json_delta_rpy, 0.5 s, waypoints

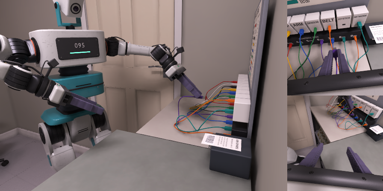R 400 -81 966, 18 82 -54, 98 -21 0, 80. L 582 326 962, 65 27 -71, 38 -92 0, 16. Base. Camera 1013 -391 1193, -71 64 -27, 68 73 -4

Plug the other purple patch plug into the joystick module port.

{"right": {"position": {"x": 0.0, "y": -0.1, "z": -0.1}, "rotation": {"roll": 0.1, "pitch": 0.0, "yaw": 0.0}}, "left": {"position": {"x": 96.4, "y": -14.6, "z": -7.3}, "rotation": {"roll": -0.1, "pitch": -0.3, "yaw": -0.4}, "grip": 0.00}}
